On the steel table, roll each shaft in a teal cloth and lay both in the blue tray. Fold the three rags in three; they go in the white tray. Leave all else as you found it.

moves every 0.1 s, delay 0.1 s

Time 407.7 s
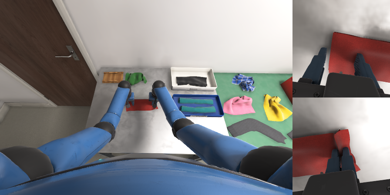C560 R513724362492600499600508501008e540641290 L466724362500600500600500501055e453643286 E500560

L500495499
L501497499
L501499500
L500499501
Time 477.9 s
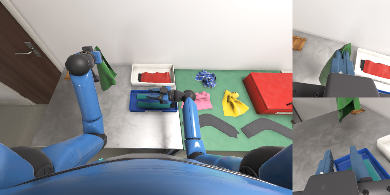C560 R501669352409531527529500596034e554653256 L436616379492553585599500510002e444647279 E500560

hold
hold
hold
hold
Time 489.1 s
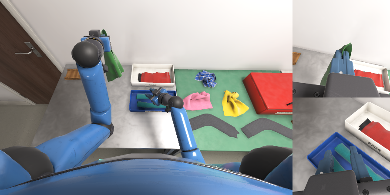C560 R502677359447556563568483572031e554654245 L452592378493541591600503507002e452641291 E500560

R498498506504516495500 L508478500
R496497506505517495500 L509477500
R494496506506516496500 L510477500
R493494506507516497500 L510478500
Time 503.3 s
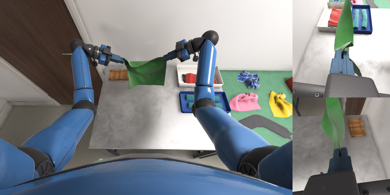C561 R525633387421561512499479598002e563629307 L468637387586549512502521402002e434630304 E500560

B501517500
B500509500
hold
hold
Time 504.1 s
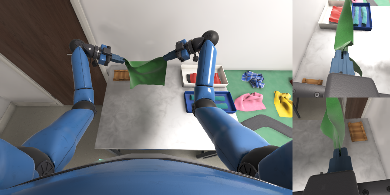C560 R524633387421560512499479598002e561629307 L467637387586549512502521402002e432630305 E500560

hold
hold
hold
hold
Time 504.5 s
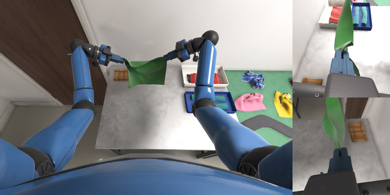C560 R524633387421561512499479598002e562629307 L467637387586549512502521402002e433630304 E500560

R500501500 L500501500
R499508500e500508500 L499508500e500508500
R499516499e500517500 L499516499e500517500
R500521500e500521499 L500521500e500521499
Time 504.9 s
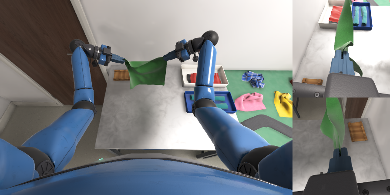C560 R524633388421560512499479598002e561629308 L467638387586549512502521402002e433630305 E500560

R500522500e500520500 L500522501e500520500
R501520500e500520500 L501520500e500520500
R500513500e500516501 L500513499e500517501
R500503499
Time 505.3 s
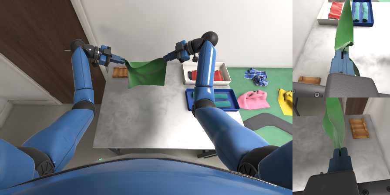C561 R524634387421560512499479598002e562630307 L467639387586549512502521402002e433631304 E500560

hold
L500499499
hold
hold
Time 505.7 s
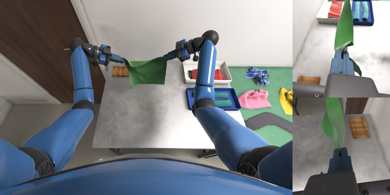C560 R524633387421560512499479598002e562629307 L467637387586549512502521402002e433630305 E500560

hold
R500501497 L499500497499500499500
R500501493499500501500 L498501493499500498500
R500500490498499501500 L497501489499501497500
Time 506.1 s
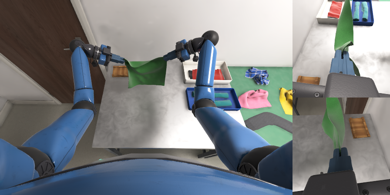C561 R524633387421560512499479598002e561629307 L467637386587549512502520402002e433630304 E500560

R500500489498499501500 L497501488498501497500
R500501488498499501500 L496501487498501497500
R500502488498499501500 L496502487498501497500
R500502489498500501500 L497502488498501496500
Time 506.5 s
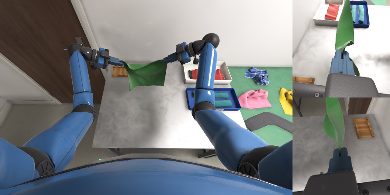C560 R524633382420559509498482598002e562631305 L466638381589545510502518402002e432633301 E500560

R500501489498500501500 L497502489498501497500
R500501490498499501500 L497501490498501497500
R500500493498499501500 L498500493
L499500496
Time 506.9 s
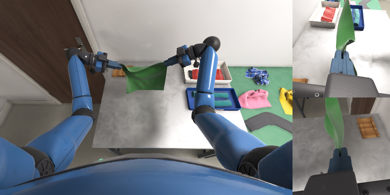C560 R524634378419559508499485599002e562634302 L464639377591542508502515401002e431635298 E500560

R500500499
hold
hold
hold
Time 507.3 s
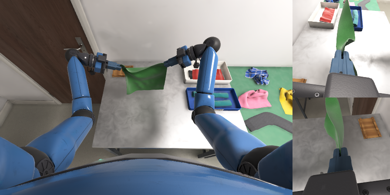C560 R524634377419558507498486599002e562634301 L464639376591541507502514401002e431636297 E500560

hold
hold
hold
hold
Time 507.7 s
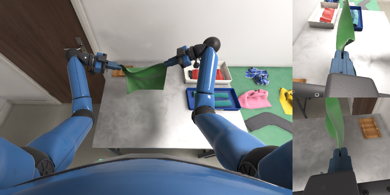C560 R524634377419558507498486599002e562634301 L464639376591541507502514401002e431636297 E500560

hold
hold
hold
hold
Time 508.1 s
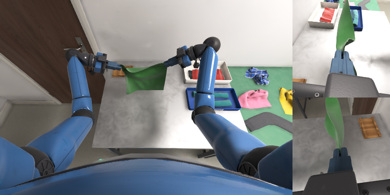C560 R524634377419558507498486599002e562634301 L464639376591541507502514401002e431636297 E500560

hold
hold
hold
hold
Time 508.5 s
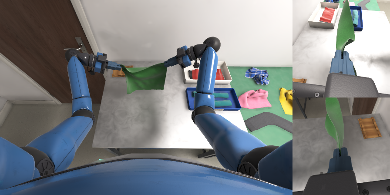C560 R524634377419558507498486599002e562634301 L464639376591541507502514401002e431636297 E500560

hold
hold
hold
hold
B499505500
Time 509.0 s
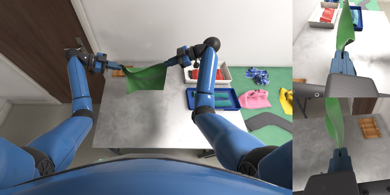C560 R524634377419558507498486599002e562634301 L464639376591541507502514401002e431636297 E500560

B498516500
L498500499 B496529500
L494500499500500499500 B495538500
B494541500
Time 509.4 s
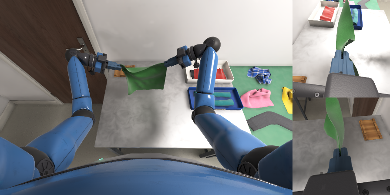C561 R523634377419558507498486599002e557634301 L463639376591541507501514401002e427636296 E500560

R494499499 B495538500
B496530500
B498517500
hold
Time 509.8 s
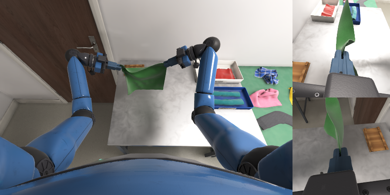C560 R525634377420559507498486599002e565634302 L465639376592539508502514401002e435636297 E500560

hold
hold
hold
hold
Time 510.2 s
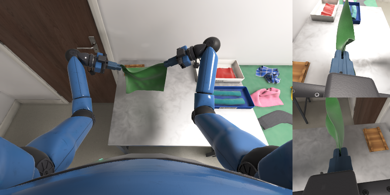C561 R524634377419558507498486599002e561634301 L464639376591541507502514401002e430636297 E500560

hold
hold
hold
hold
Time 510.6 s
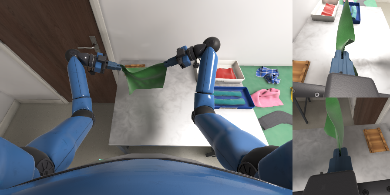C560 R524634377419559507498486599002e563634301 L464639376591540507502514401002e433636297 E500560

hold
hold
hold
R496498491499501500500 L496498491499499497500
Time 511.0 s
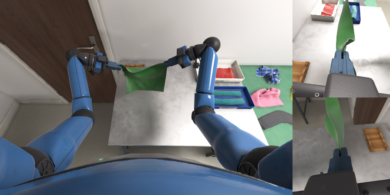C561 R524634377419558507498486599002e561634301 L464639376591540507502514401002e431636297 E500560

R496496481498503500500 L496496482499499495500
R496494474498503501500 L495495476499498493500
R496494471498503502500 L495494472498498492500
R495494471498504502500 L494495471497498491500
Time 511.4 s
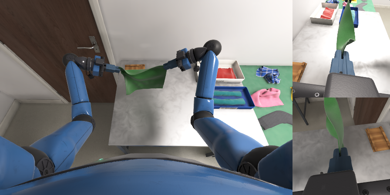C561 R523633370419558508502488599002e561638296 L463638369593534509505513401002e431640290 E500560

R494495471497504501500 L493496472498499491500
R493496471497503500500 L492496472498499492500
R492497472498503501500 L492497471498498493500
R493497472498504501500 L492497471499497493500
